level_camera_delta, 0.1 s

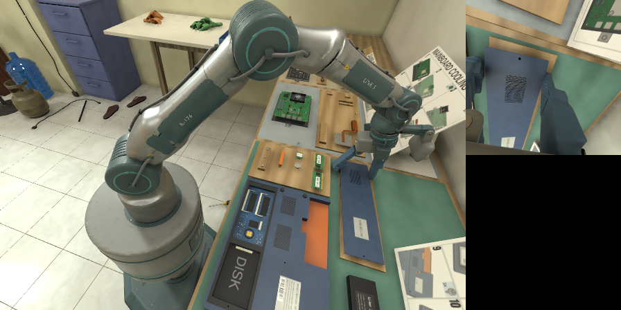R 439 522 432, 18 98 -8, 93 -20 -31, 90. Base. Camera 1360, 1 72 70, 100 -2 0

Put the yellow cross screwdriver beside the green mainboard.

R499500498501498500500 B500500500
